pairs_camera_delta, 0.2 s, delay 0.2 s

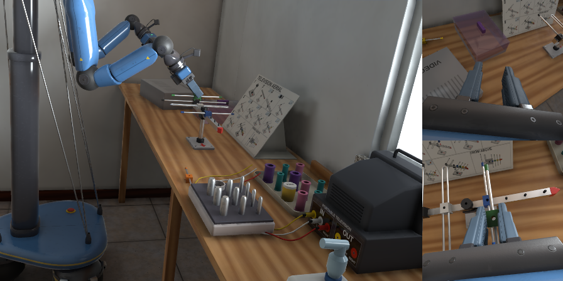R -51 -182 1733, 55 71 44, 29 33 -90, 21. L -232 -427 2238, 71 71 -3, -30 26 -92, 34. Base. Camera 610, 12 -94 -31

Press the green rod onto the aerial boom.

R: position x=+1 y=+2 z=-2 rotation rx=+0.2 ry=+0.0 rz=+0.1 grip=-20 | L: position x=+1 y=+1 z=-2 rotation rx=+0.2 ry=+0.0 rz=+0.1 | base forward=+0 left=-1 turn_left=+0.0
